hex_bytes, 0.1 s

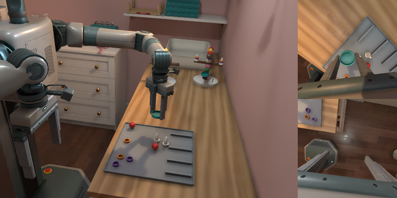R -263 471 532, 0 100 0, -16 0 -99, 128. L 69 591 972, 0 100 0, 66 -1 -75, 53. Base. Camera 698, 2 47 88, 100 -5 0

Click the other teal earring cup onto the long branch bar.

8008008008008008000008DE7387C97FD80A80AB4D800800800
